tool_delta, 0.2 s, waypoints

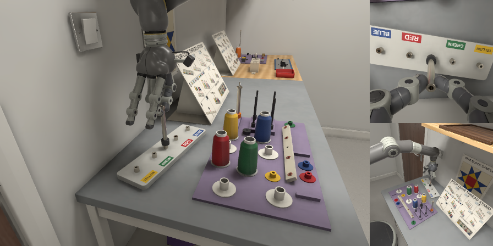R -76 246 611, 0 100 0, -43 0 -90, 8, tips 0 -17 175, 30 111 168, 0 14 178, -30 111 168. Base. Camera 404, -2 44 90, 100 4 0

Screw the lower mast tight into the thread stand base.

R500499499500500553492t500513495i500492505m500478489r500492505 B500500500
